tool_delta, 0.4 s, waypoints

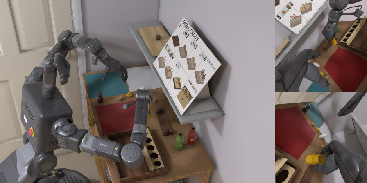R 79 1328 1443, 36 93 11, -29 0 96, 20, tips 15 20 125, 15 66 125, 6 45 63, -10 42 56, -22 42 51. L -102 1224 1565, 0 100 0, -100 0 9, 96, tips 15 12 123, 21 -106 124, 4 -106 125, -13 -107 122, -28 -104 102. Base. Camera 1468, 1 64 77, 100 -2 0

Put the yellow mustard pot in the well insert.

R536340491500501500484t502523494i503479493m500500500r500500500l501499500 L500500500 B500500500
